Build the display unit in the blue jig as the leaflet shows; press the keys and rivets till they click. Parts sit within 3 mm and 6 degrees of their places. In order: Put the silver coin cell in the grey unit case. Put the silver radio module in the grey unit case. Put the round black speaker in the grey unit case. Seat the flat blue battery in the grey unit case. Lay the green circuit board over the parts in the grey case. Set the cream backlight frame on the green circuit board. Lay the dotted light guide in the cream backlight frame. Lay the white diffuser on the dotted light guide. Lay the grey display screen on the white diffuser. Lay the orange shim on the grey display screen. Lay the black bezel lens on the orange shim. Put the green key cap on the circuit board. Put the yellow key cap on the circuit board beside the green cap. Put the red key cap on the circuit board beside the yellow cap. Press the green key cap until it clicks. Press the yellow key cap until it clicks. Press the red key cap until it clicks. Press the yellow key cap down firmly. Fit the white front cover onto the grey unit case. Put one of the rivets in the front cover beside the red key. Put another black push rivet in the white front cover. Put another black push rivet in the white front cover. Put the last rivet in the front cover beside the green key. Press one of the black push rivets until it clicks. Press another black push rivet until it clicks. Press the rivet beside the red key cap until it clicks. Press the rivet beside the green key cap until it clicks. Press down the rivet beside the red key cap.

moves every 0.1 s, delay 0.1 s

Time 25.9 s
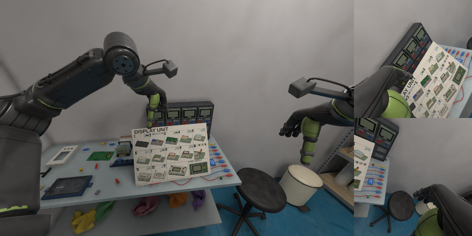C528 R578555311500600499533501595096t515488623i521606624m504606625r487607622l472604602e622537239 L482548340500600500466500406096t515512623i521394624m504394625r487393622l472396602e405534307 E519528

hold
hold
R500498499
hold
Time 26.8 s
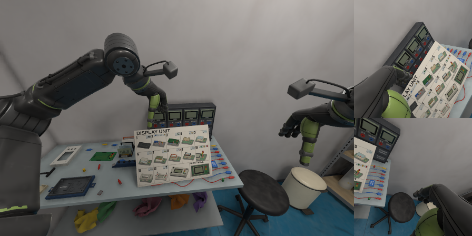C528 R578555311500600500533500595096t515488623i521606624m504606625r487607622l472604602e621537239 L482548341500600501467501406096t515512623i521394624m504394625r487393622l472396602e405533309 E519528

B520522553
B523525562
B525528569
B525529571
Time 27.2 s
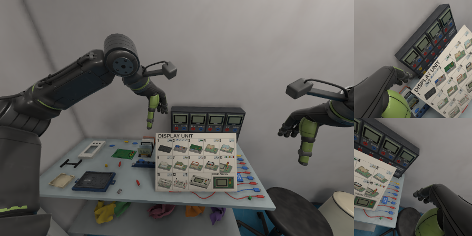C528 R577555311500600499533501595096t515488623i521606624m504606625r487607622l472604602e621537239 L481548341500600500467500406096t515512623i521394624m504394625r487393622l472396602e404533307 E519528

B526529571
B525528569
B522526563
B519522553
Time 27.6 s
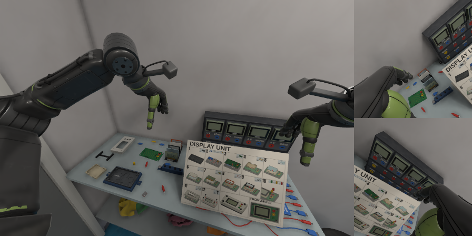C528 R578555311500600499533501595096t515488623i521606624m504606625r487607622l472604602e622537239 L482548340500600500467500406096t515512623i521394624m504394625r487393622l472396602e405533306 E519528

B516517542
B511511529
B505505514
hold
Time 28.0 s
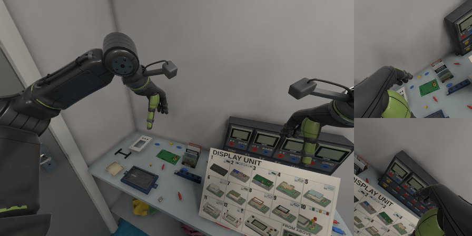C528 R578554310501600499533501595096t515488623i521606624m504606625r487607622l472604602e623537238 L482548339500600500467500406096t515512623i521394624m504394625r487393622l472396602e406533306 E519528

hold
hold
hold
hold
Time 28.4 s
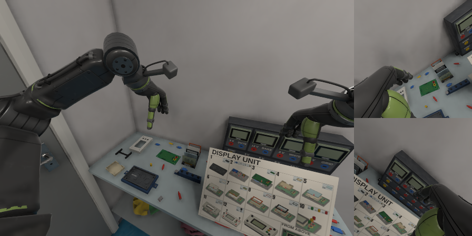C528 R578554311500600499533500595096t515488623i521606624m504606625r487607622l472604602e621537240 L482548340500600501466500406096t515512623i521394624m504394625r487393622l472396602e404533308 E519528

hold
hold
hold
hold
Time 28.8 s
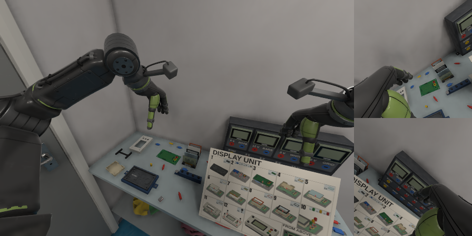C528 R578555311500600499533501595096t515488623i521606624m504606625r487607622l472604602e622537239 L482548340500600500467500406096t515512623i521394624m504394625r487393622l472396602e405533307 E519528

hold
Lm500502500
Li498500500m500519499r500511501l500502501
Li496500500m500544485r500542494l502524507
Li495500500m502556462r502564467l506554496
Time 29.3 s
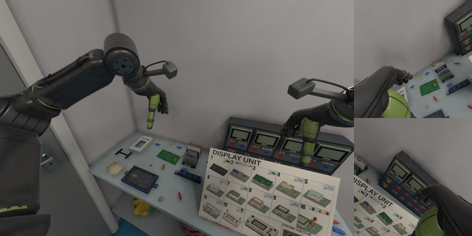C528 R578555311500600499533501595096t515488623i521606624m504606625r487607622l472604602e622537239 L482548340500600500467500406096t515512623i521394624m504399625r488395622l472396602e405533307 E519528

Lm502542456r503552448l507562468
Li498500500m502519468r502525453l504539454
Ll501512464
Lm500502493l500499483
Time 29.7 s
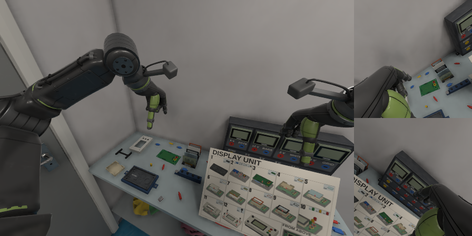C528 R578555311500600499533501595096t515488623i521606624m504606625r487607622l472604602e622537239 L482548340500600500467500406072t515512623i516396624m506456580r490460571l478462570e405533307 E519528

Lt500499500i500501500m500500495r500500497l501500495
R505500502499498500500 L497505500500498500500t500488501i500511501l501500497
R514502506497496500500 L492515502500496500500t500488501
R526505511495494501500 L486527506500493500500t500486499i499515495
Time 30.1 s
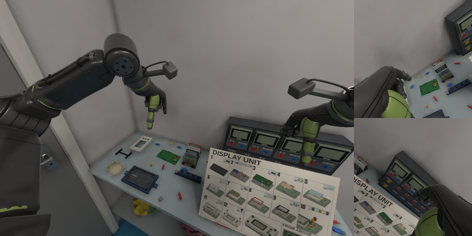C528 R579555312500600498531502595096t515488623i521606624m504606625r487607622l472604602e622538239 L481550341500600500468500405062t515506624i516402625m506456574r490460566l479461561e403535307 E519528

R535507515493491501500 L480537508500491500500t500489493i500514488
R541507518491489501500 L477542509500489500500t500487486i500515483
R543507519491489501500 L477543509500488500500t500489484i501511487
R543508520491488501500 L476544510500488500500t501489489i501509494
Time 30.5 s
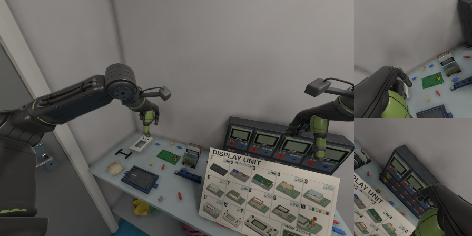C528 R595558319499599486517514598096t515488623i521606624m504606625r487607622l472604602e622541241 L472567345500600500483500401036t515489615i516421611m506456574r490460566l479461560e395544303 E519528

R544509520492488501500 L476545510500489500500t501495495i501503499e484516488
R543508519492489501500 L476545509500489500500t500497498i500504500
R540507517492490500500 L477542508500489500500t500498499i500501500
R533506515493491500500 L477542509500489500500t501489497i502511496m500500498r500499498l500500498
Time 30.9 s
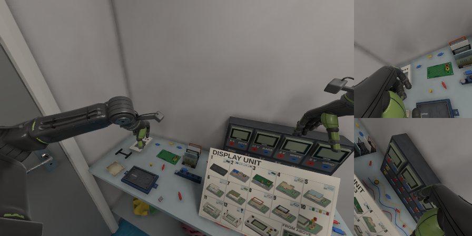C528 R614562328500596472499528596096t515488623i521606624m504606625r487607622l472604602e617541251 L462587349500600500500500400025t516482607i517427608m506456574r490460566l479461560e389552298 E519528

R525504511495493500500 L477544510501488500500t500497499i500504499m500500499r500499500l500500499
R516501506498495499500 L477543510501488500500t501486496i502514494m500500498r500499498l500500498
L478542508500489500500t500503501i499495502m500500501r500500501l500500501
L481536507500491501500
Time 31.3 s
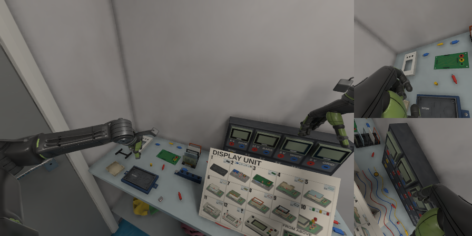C528 R624564332503594466490534593096t515488623i521606624m504606625r487607622l472604602e611539258 L452607354500600500518500402010t517472604i518437604m506456573r490459565l478461559e386558295 E519528

L485527505501493501500t500507502
L491516503501495500500
L497506501
hold
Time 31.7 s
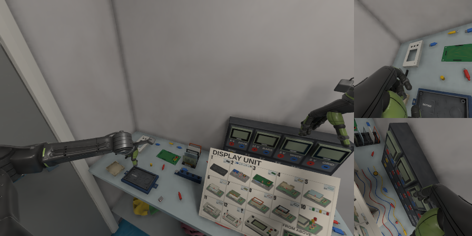C528 R624564332504594466490534594096t515488623i521606624m504606625r487607622l472604602e611539258 L446618357500600500527500404020t517478606i517429607m506456574r490460566l478461560e386560295 E519528

hold
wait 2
L500498498
R500499497 L500497498
hold
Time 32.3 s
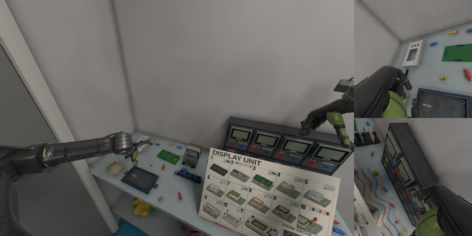C528 R624564332504594466490534594096t515488623i521606624m504606625r487607622l472604602e611539258 L446618357500600500527500404021t517478606i517429607m506456574r490460566l478461560e386560294 E519528

hold
hold
L509502500500503500500
L519507502500508500500
L529512505500512500500e515500518
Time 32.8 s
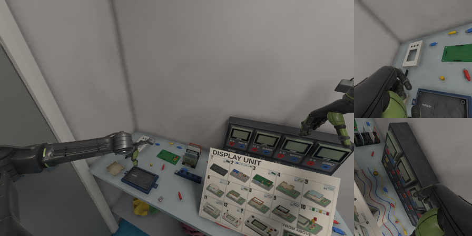C528 R624564332504594466490534594096t515488623i521606624m504606625r487607622l472604602e611539258 L449618357500600500524500403021t517478606i517429607m506456574r490460566l478461560e387561297 E519528

L536515506500515500500
L540516506500517500500
L541517506500517500500
R500498498 L541517506500517499500
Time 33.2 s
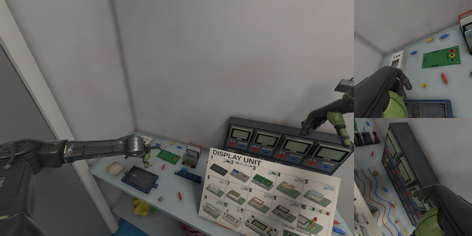C528 R624564332504594466490534594096t515488623i521606624m504606625r487607622l472604602e611539258 L463625360500600500504500400021t517478606i517429607m506456574r490460566l478461560e394561303 E519528

L541517506500517499500
L541517507501518500500e528507519
L541518507501517500500e529506518
L539519506500515499500e530510516
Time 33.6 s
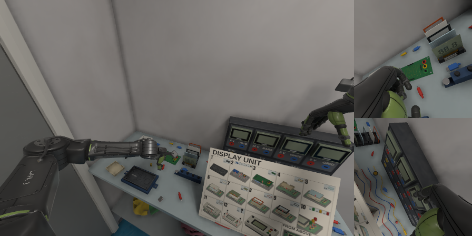C528 R624564332504594466490534594096t515488623i521606624m504606625r487607622l472604602e611539258 L483634364499600500474500404021t517478606i517429607m506456574r490460566l478461560e408566314 E519528

L535521505500513499500e528511513
L524520503
L513517502501502500500
L505510500
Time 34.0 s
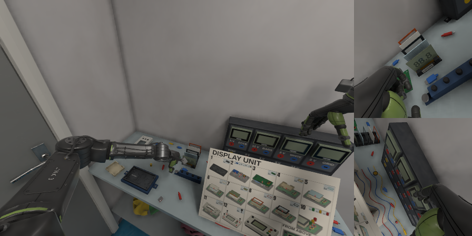C528 R624564331503594466490534594096t515488623i521606624m504606625r487607622l472604602e611539258 L496643366500600500460499409021t517478606i517429607m506456574r490460566l478461560e418571318 E519528

L501502499
hold
hold
hold
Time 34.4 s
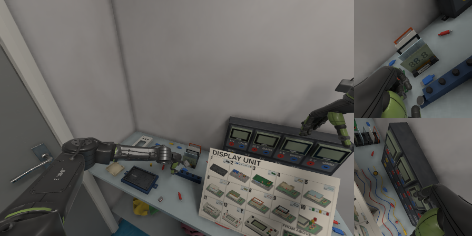C528 R624564331503594466490534594096t515488623i521606624m504606625r487607622l472604602e611539258 L497645366500600500459500409021t517478606i517429607m506456574r490460566l478461560e419571318 E519528

hold
hold
L499499500
hold
L499499499
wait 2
L499509500
L499519500500500499500
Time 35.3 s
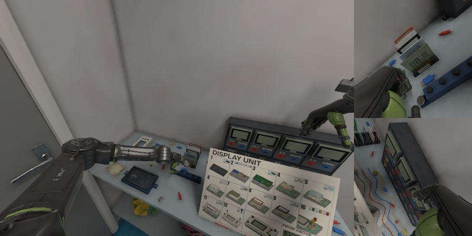C528 R624564332504594466490534594096t515488623i521606624m504606625r487607622l472604602e611539258 L497647367500600500459500409021t517478606i517429607m506456574r490460566l478461560e419572318 E519528

L500522500
L500520500
L500515499
L500509499
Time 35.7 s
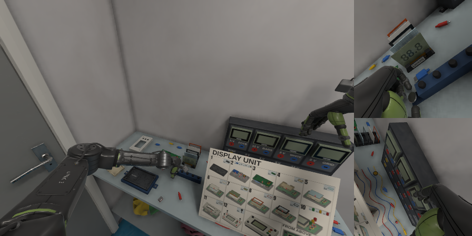C528 R624564332503594466490534594096t515488623i521606624m504606625r487607622l472604602e611539258 L497656367500600500459500409021t517478606i517429607m506456574r490460566l478461560e420577318 E519528

L499504499
Li500499501
hold
hold
L499493499e500492502
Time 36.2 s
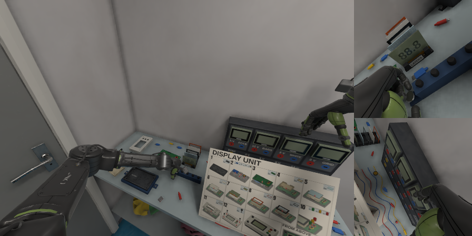C528 R624564332503594466490534594096t515488623i521606624m504606625r487607622l472604602e611539258 L497657367501600500459501409020t517478606i517429607m506456574r490460566l478461560e421578318 E519528

L499487499t500495500i500504501
L500488499
Li500505500
L499498499i501505500
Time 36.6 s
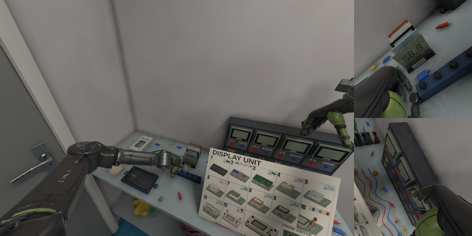C528 R624564332504594466490534594096t515488623i521606624m504606625r487607622l472604602e611539258 L497653367500600500459500409015t517474606i517432608m506456574r490460566l478461560e420575318 E519528

Lt501498500i501505500
Li501505500
Lt500497500i500505500
Lt500497500i500505500
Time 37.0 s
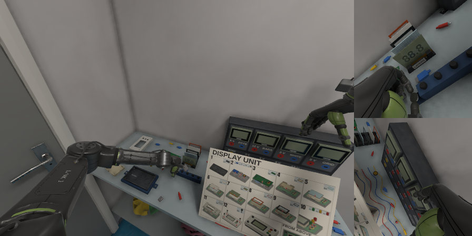C528 R624564331503594466490534594096t515488623i521606624m504606625r487607622l472604602e611539258 L497653367500600500459500409010t518471606i518438608m506456574r490460566l478461560e420575318 E519528

Lt500496500i501505500
Lt500500499i500501499
Lt500498499i500503498m500500498r500500498l501500498
Lt500497498i500504497m500500497r500500497
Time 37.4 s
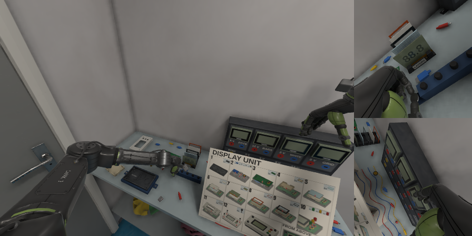C528 R624564332503594466490534594096t515488623i521606624m504606625r487607622l472604602e611539258 L497653367501600500459500409007t517470606i518440608m506456574r490460566l478461560e420575318 E519528

Lt501496498m500500497l501500497
Lm500500497r500500497
Lt500497498i501505498m500500497r500500497l501500498
L500497499m500500497l500500498
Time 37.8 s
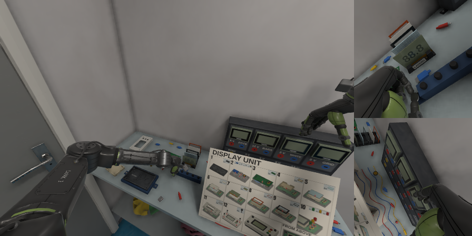C528 R624564332503594466490534594096t515488623i521606624m504606625r487607622l472604602e611539258 L497653367501600500459500409006t518469606i518439608m506456570r490460563l479461557e420575318 E519528

L500493499m500500497r500500497l500500498
L500486500
L499482499m500500497r500499498l500499498
L499482499
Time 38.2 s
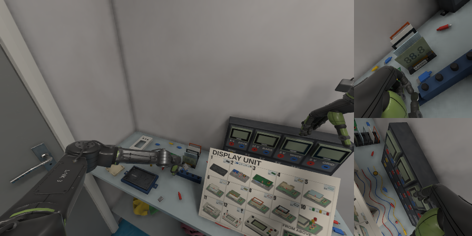C528 R624564332504594466490534594096t515488623i521606624m504606625r487607622l472604602e611539258 L497649367501600500459500409006t518469606i518439608m506456567r490460560l479461554e419573318 E519528

R499499498 L500485499
L500491500m500499499r500499499l500499499
hold
L499499499
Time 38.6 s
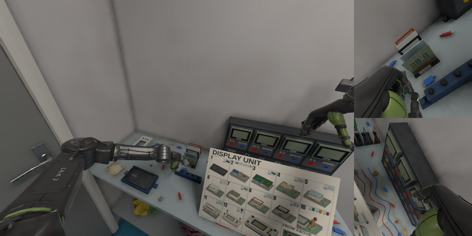C528 R624564331503594466490534594096t515488623i521606624m504606625r487607622l472604602e611539258 L497644367500600500459500409007t518468606i518439608m506456564r490459558l478459553e418571318 E519528

hold
L498497499
L493491497500501500500
L488485495500502500500
L481486494500507500500
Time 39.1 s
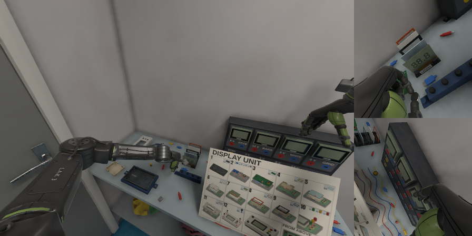C528 R624564331503594466490534594096t515488623i521606624m504606625r487607622l472604602e611539258 L495642366500600500458500409007t518468606i518439608m506455564r490458558l478459553e415569317 E519528

L477492493500514500500
L475497492500517500500
L476498493500517500500
L477499493500517500500e482489489
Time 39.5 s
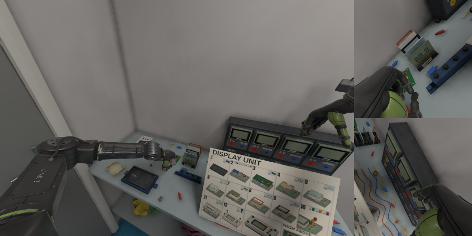C528 R624564331503594466490534594096t515488623i521606624m504606625r487607622l472604602e611539258 L487639364500600500443500418007t518468606i518439608m506455564r490458558l478459553e406566313 E519528

L477499492500517500500
L477499493500517500500
L477499493500518500500
L476498493500518500500
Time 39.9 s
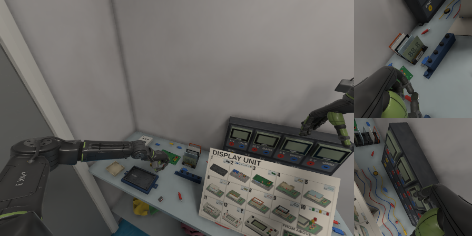C528 R624564332504594466490534594096t515488623i521606624m504606625r487607622l472604602e611539258 L475639361500600500422500437007t518468606i518439608m506455564r490458558l478459553e396562306 E519528

L476499493500517500500
L477500492500517500500
L477499492500518500500
L478499492500518500500
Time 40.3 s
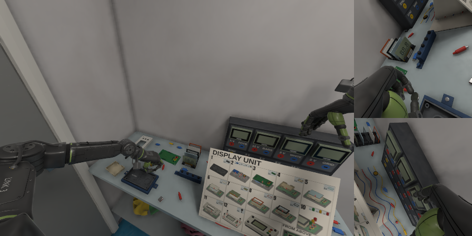C528 R624564332504594466490534594096t515488623i521606624m504606625r487607622l472604602e611539258 L465639358500600500409500460007t518468606i518439608m506455564r490458558l478459553e391564300 E519528

L478499492500518500500
L477500492500518500500
L477502493500517500500t498498498r500499499
L478511493501514500500
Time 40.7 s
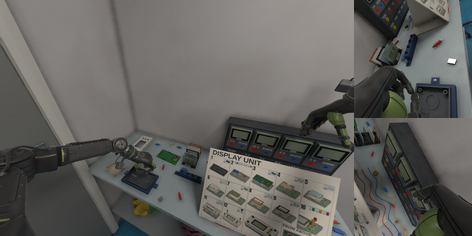C528 R624564332504594466490534594096t515488623i521606624m504606625r487607622l472604602e611539258 L455640355501600500401501485007t518468606i518439608m506455564r490458558l478459553e388565297 E519528

L480520493501510500500
L486522495500505500500
L492519496
L496511498
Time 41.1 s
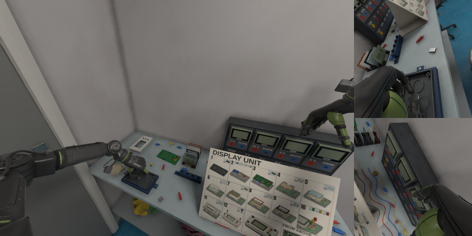C528 R624564332504594466490534594096t515488623i521606624m504606625r487607622l472604602e611539258 L447648353501600501400501498007t517468606i518439609m506455564r490458557l478459552e388569297 E519528

L499503499
hold
hold
hold
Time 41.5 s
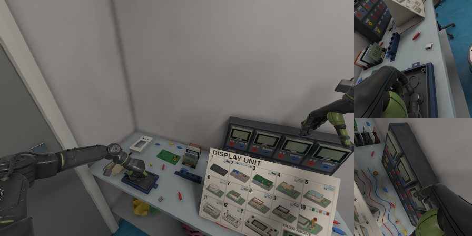C528 R624564332504594466490534594096t515488623i521606624m504606625r487607622l472604602e611539258 L447650353501600501400501498007t517468606i518439609m506455564r490458557l478459552e388569297 E519528

hold
L501498499
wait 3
L500500499497500500500
L500501499493501500500e509500510
L500502499490501500500
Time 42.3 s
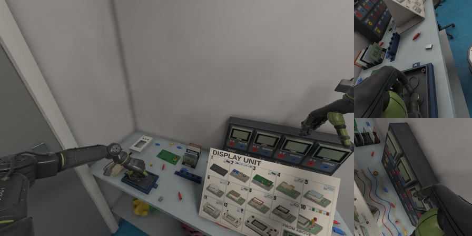C528 R624564332504594466490534594096t515488623i521606624m504606625r487607622l472604602e611539258 L447650353501600497400501498007t517468606i518439609m506455564r490458557l478459552e390569299 E519528

L501502500489500500500
L500503499490500500500
L500502499493500500500
L500502499496500500500
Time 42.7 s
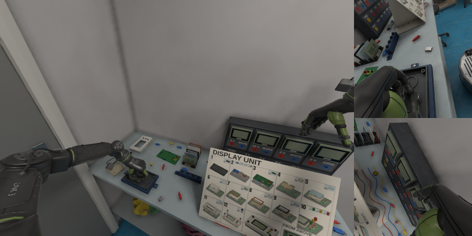C528 R624564332504594466490534594096t515488623i521606624m504606625r487607622l472604602e611539258 L447652352501598482400501498007t517468606i518439609m506455564r490458557l478459552e395571303 E519528

L501503499
hold
L500499501
hold
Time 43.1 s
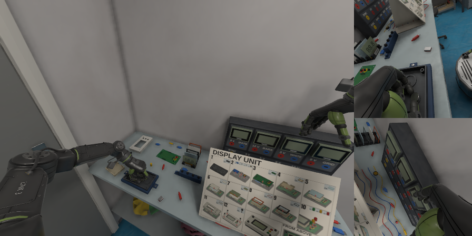C528 R624563332504594466490534594096t515488623i521606624m504606625r487607622l472604602e611539258 L447653352501598480400501498007t517468606i518439609m506455564r490458557l478459552e396572304 E519528

L500499501
hold
hold
hold
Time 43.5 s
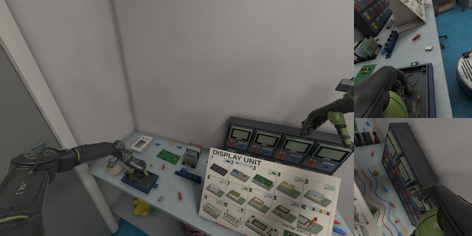C528 R624563332504594466490534594096t515488623i521606624m504606625r487607622l472604602e611539258 L447653353501598480400501498007t517468606i518439609m506455564r490458557l478459552e396572304 E519528

Lt500499500i500503499
Lt501500500i500501500
Lt500502500i500498500
Lt500505501i500495500
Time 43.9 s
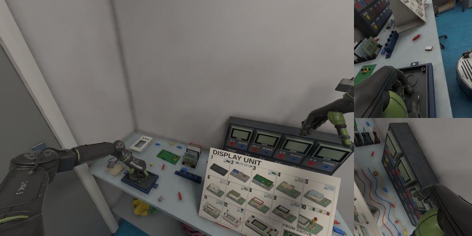C528 R624563332504594466490534594096t515488623i521606624m504606625r487607622l472604602e611539258 L447653353501598480400501498007t517469607i518439609m506455564r490458557l478459552e396572304 E519528

Lt499506500i499492499m500501503r500500502l500500502
Li499495499m500501505
Lm500501507r500502506l501502503
Lm500500506r500502505l501502503
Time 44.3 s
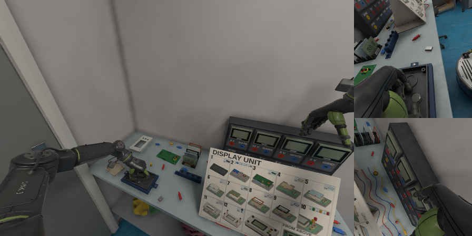C528 R624564332504594466490534594096t515488623i521606624m504606625r487607622l472604602e611539258 L447653353501598480400501498013t517472606i517433608m506456567r490458559l478459554e396572304 E519528

L499495500m500500505r500501504l500500503
L499488500t500503501l500500503
L499482499r500500502
L500478499t501500500m500500501l501501502
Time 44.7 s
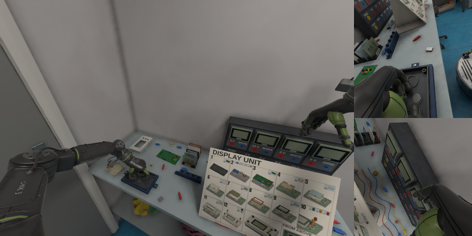C528 R624563332504594466490534594096t515488623i521606624m504606625r487607622l472604602e611539258 L447650353501598480400501498016t517475607i517432608m506457574r490459564l478460558e395570303 E519528

L501481499t500499500r500500502
L501490499
hold
hold
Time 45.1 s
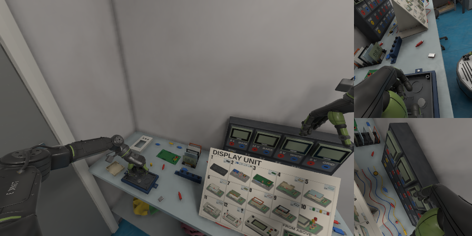C528 R624563332504594466490534594096t515488623i521606624m504606625r487607622l472604602e611539258 L447644353501598480400501498015t517474607i517432608m506457574r490459566l479461559e394569303 E519528

L505490495t500503500i500497500
L511482491501498500500
L516484487503492501500
L520491484504487501500e486490486
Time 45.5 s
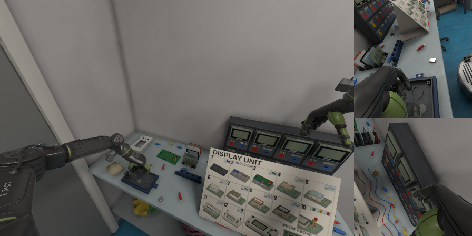C528 R624564332504594466490534594096t515488623i521606624m504606625r487607622l472604602e611539258 L451639350501598482400500493019t517477607i517430608m506457574r490459566l479461559e390566299 E519528

L521495483504484501500e487491486
L521497484505483501500e490493489
L520499484505483501500
L520499484505482501500
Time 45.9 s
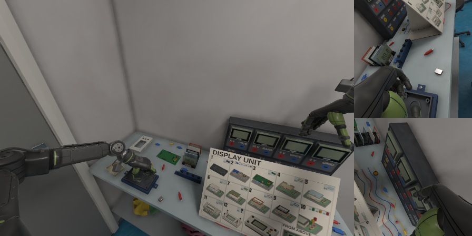C528 R624564332504594466490534594096t515488623i521606624m504606625r487607622l472604602e611539258 L460639344503599490405499468019t517477607i517429608m506457574r490459566l479461559e385563294 E519528

L520498484504483500500
L520498484504484500500
L519499484504483501500
L520500484505483501500
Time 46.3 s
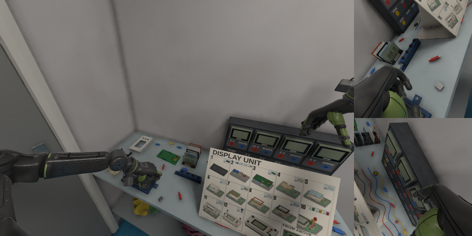C528 R624564332504594466490534594096t515488623i521606624m504606625r487607622l472604602e611539258 L469639337504600497416501445019t517477607i517429608m506457574r490459566l479461559e384562293 E519528

L519508486504485501500
L519517487504488500500
L515520490503493500500
L509519493
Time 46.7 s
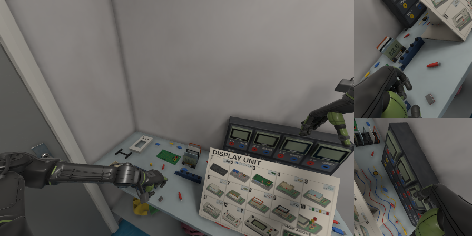C528 R624564332504594466490534594096t515488623i521606624m504606625r487607622l472604602e611539258 L477645332503600503427504432020t517477607i517429608m506457574r490459566l479461559e388568297 E519528

L504513497
L501505498
hold
hold
